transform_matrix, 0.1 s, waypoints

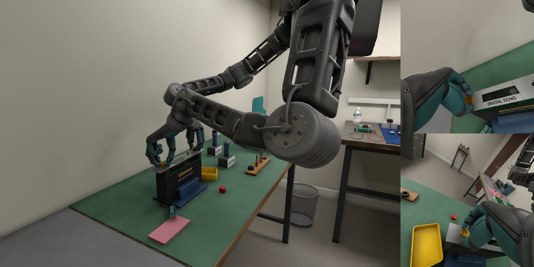R 405 -27 154, 0 0 -100, -84 54 0, 18, tips 16 29 124, 24 61 125, 6 61 124, -10 42 56. L 456 154 154, 0 0 -100, -100 -2 0, 18, tips 14 -28 124, 24 -61 126, 6 -61 125, -10 -42 56. Base. Camera 125 817 432, 28 -93 -24, -96 -29 -1
right matrix: -0.540 -0.841 0.001 0.405 -0.841 0.540 0.001 -0.027 -0.001 -0.001 -1.000 0.154; gripper: 0.018; thumb: 0.016 0.029 0.124; index: 0.024 0.061 0.125; middle: 0.006 0.061 0.124; ring: -0.010 0.042 0.056
left matrix: 0.021 -1.000 0.003 0.456 -1.000 -0.021 -0.001 0.154 0.001 -0.003 -1.000 0.154; gripper: 0.018; thumb: 0.014 -0.028 0.124; index: 0.024 -0.061 0.126; middle: 0.006 -0.061 0.125; ring: -0.010 -0.042 0.056
base: 0.000 0.000 0.000

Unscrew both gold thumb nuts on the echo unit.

right matrix: -0.746 -0.666 0.001 0.404 -0.666 0.746 0.001 -0.027 -0.001 -0.001 -1.000 0.154; gripper: 0.031; thumb: 0.015 0.022 0.124; index: 0.024 0.071 0.125; middle: 0.006 0.070 0.124; ring: -0.010 0.041 0.058
left matrix: -0.264 -0.965 0.002 0.455 -0.965 0.264 0.007 0.153 -0.007 0.000 -1.000 0.154; gripper: 0.032; thumb: 0.015 -0.021 0.124; index: 0.024 -0.072 0.126; middle: 0.006 -0.071 0.125; ring: -0.010 -0.041 0.058
